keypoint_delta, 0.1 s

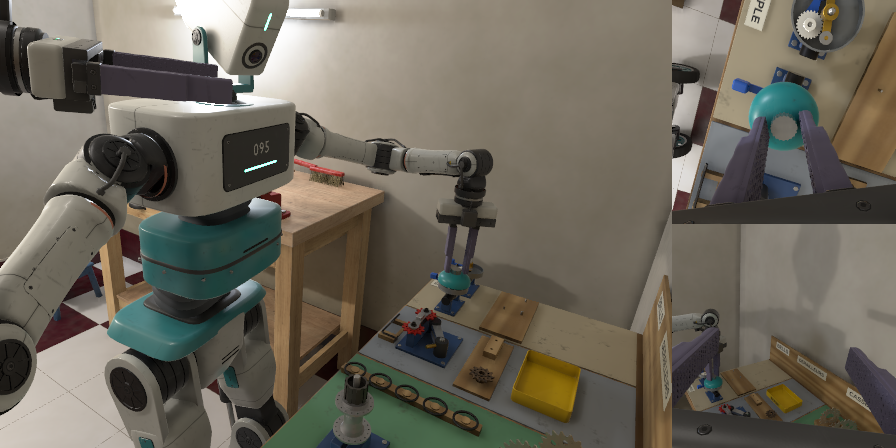R -138 40 542, 94 7 34, 34 6 -94, 128. L 324 470 997, 0 100 0, 100 0 -8, 32. Base. Camera 580, 2 35 94, 100 -6 0

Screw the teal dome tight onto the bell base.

L500500500467499509532499490 B500500500
